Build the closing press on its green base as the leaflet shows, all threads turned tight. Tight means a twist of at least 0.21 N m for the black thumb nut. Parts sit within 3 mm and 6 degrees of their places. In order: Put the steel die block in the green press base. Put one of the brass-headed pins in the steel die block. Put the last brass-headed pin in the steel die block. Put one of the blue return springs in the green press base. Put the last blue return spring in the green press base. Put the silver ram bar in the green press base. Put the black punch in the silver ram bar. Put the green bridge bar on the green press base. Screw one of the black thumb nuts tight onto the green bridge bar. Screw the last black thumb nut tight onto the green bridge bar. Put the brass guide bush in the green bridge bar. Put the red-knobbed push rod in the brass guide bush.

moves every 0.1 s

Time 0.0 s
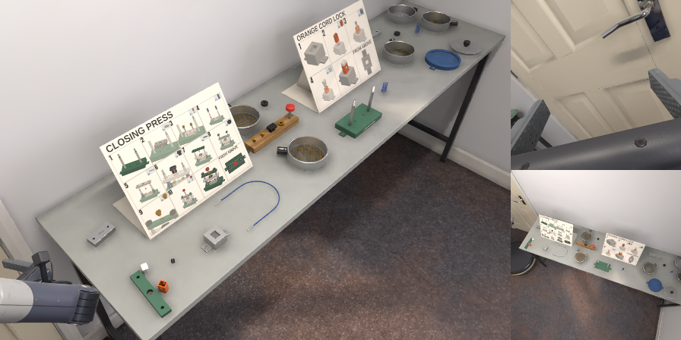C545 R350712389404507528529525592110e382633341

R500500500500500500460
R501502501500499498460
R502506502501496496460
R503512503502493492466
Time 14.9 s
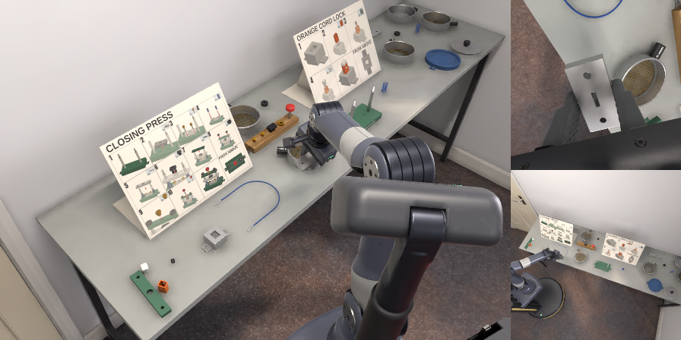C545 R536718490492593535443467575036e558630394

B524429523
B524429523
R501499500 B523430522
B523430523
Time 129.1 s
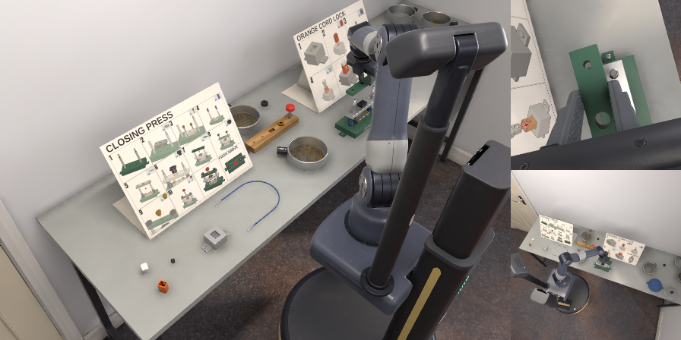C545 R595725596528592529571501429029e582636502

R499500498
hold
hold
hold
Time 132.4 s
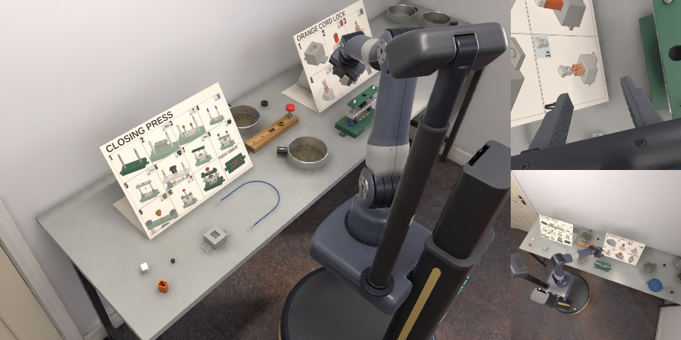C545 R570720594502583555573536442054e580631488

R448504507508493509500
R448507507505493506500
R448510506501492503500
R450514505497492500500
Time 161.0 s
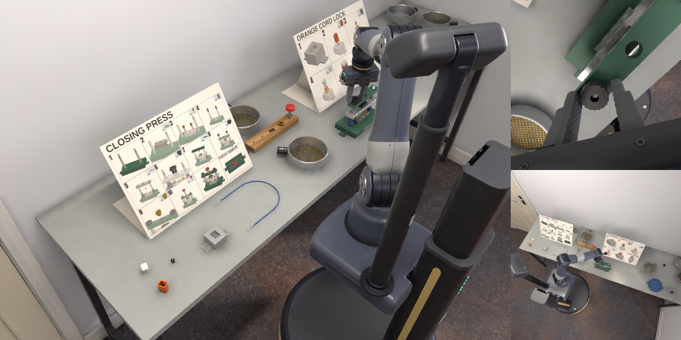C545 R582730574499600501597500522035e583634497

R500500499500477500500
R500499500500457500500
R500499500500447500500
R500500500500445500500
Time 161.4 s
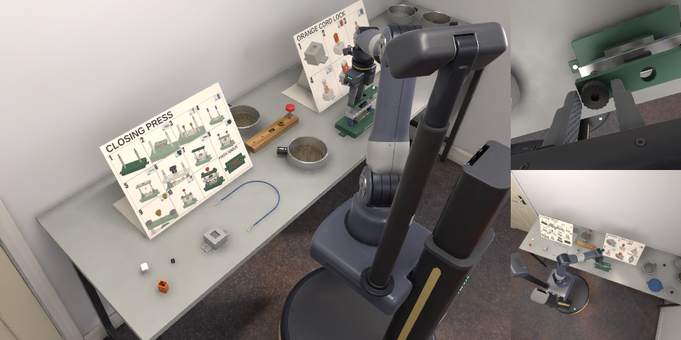C545 R582730574499600501564500576035e583634497

R500500499500444500500
R500500500500445500500
R500499500500446500500
R500499500500445500500
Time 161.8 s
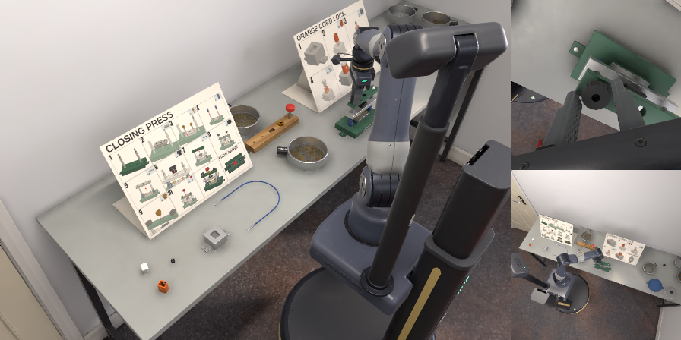C545 R582730574499600501487499599035e583634497

R500500499501445500500
R500500499501445500500
R500500499500444499500
R500499500500445499500
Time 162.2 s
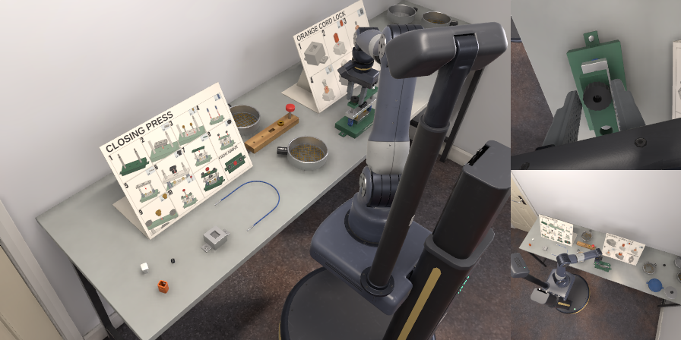C545 R582730574499600501417499556035e583634497

R500499500500446500500
R500500500500445500500
R500500500500445499500
R500500499500445499500
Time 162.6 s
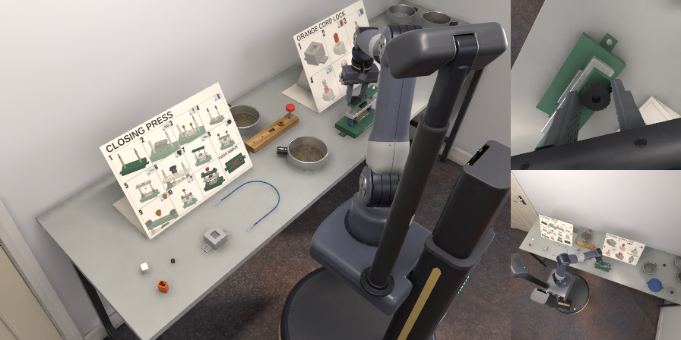C545 R582730574500600501403500477035e583634497

R500499499500444500500
R500499500500444500500
R501500500500446500500
R500500500500445500500
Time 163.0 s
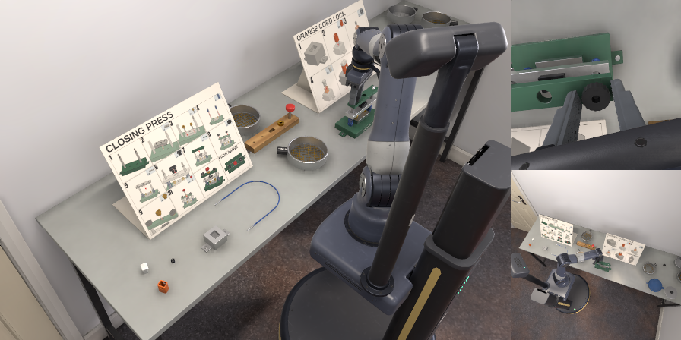C545 R582730574499600501451500413035e583634497

R500500499500444500500
R500500499500445499500
R500500500501445499500
R500499500501445500500
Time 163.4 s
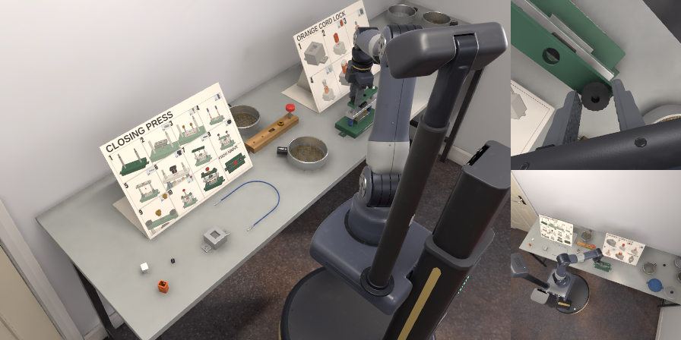C545 R582730574499600501533501406035e583634497

R500499499500445500500
R500500499500445500500
R500500500500445500500
R501500500500448499500
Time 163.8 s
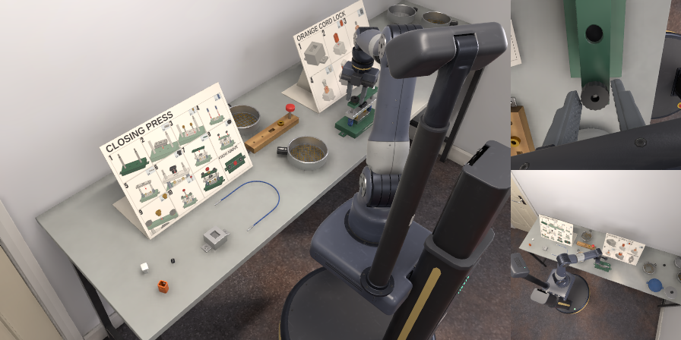C545 R582730574499600501592501460035e583634497

R501499500500468499500
R500499500500489500500
hold
R500500499500500500491
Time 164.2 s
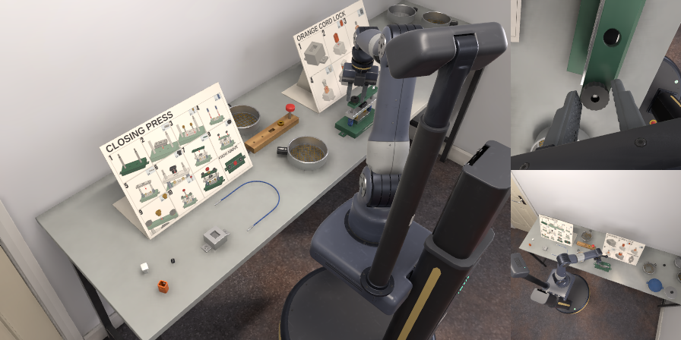C545 R582730574499600501598501479035e583634497

hold
hold
R501500500500501500491
hold
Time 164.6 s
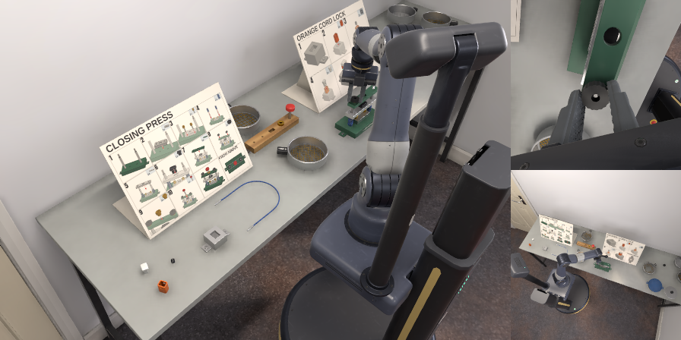C545 R582730574499600501598501478027e583634497

hold
R501500500500504500500
R501500500500523500500
R501500500500544500500
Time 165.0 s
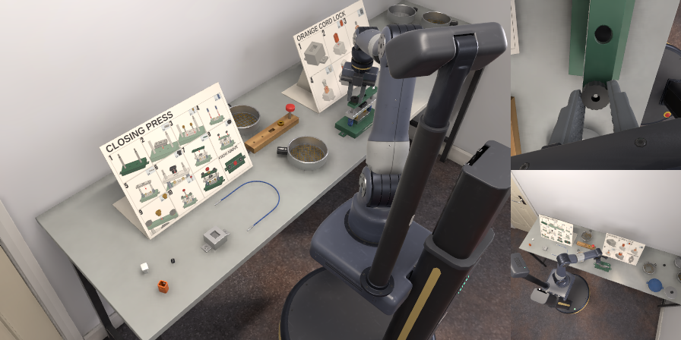C545 R582730574500600501590501456027e583634497

R501500500500554501500
R501500500500556501500
R501500499500556500500
R501500499500556500500
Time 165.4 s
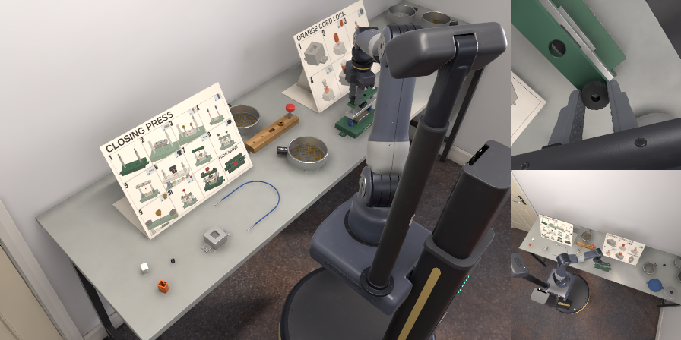C545 R582730574499600501528501404027e583635497

R501500499500556500500
R501500499500556500500
R501500499500556500500
R501500499500555500500
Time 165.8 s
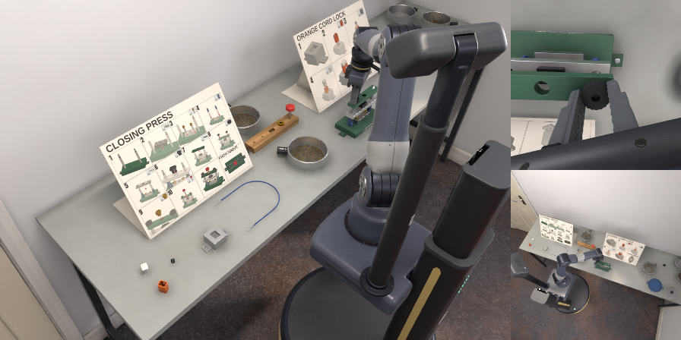C545 R582730575499600501448500415027e583634497

R501500499500555500500
R501500499500556500500
R501500498500557500500
R501500498500557500500
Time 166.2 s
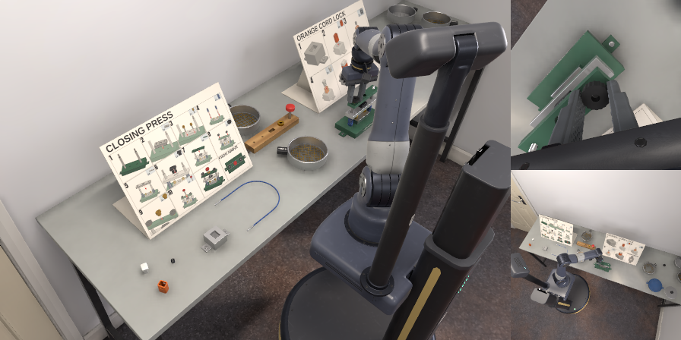C545 R582730575499600501402500482027e583635497

R501500498500555500500
R501500498500556501500
R501500498500557501500
R501500498500556501500
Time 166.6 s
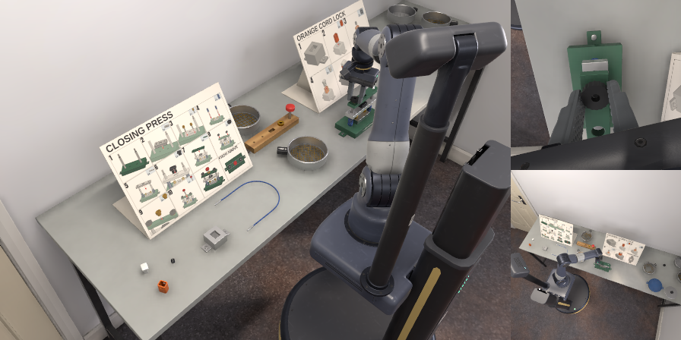C545 R582730575500600501421499561027e583634497

R500500498500556501500
R500500498500555501500
R500500499500556501500
R500500499500556501500
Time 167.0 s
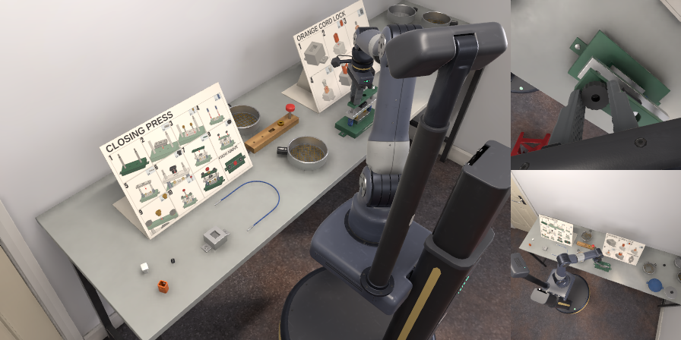C545 R582730574499600501492499600027e583634497

R500500499500555501500
R500500499500555500500
R500500499500556500500
R500500499500556500500
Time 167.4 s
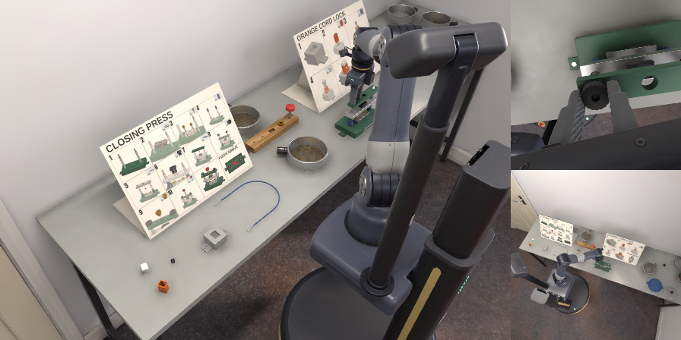C545 R582730574499600501569500572027e583634497

R500500499500555501500
R500500499500551501500
R500500499500532500500
hold
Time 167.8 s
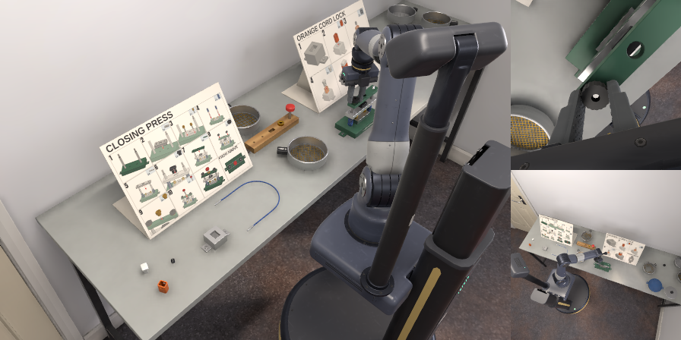C545 R582730574499600501598500521027e583634497

hold
R501500500500500500500
R501500500500500500510
R501500500500500500508
